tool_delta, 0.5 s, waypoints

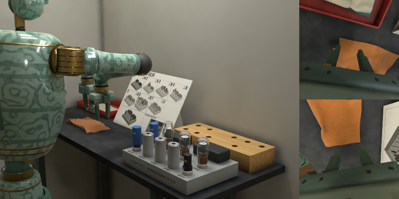R -225 555 1918, 1 100 1, 78 -1 63, 46. L -319 553 2107, 1 100 -1, 63 -1 -78, 46. Base. Camera 624, 0 24 97, 100 0 0

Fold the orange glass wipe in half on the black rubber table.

R497503555500500500500 L500500555500500500500 B500500500
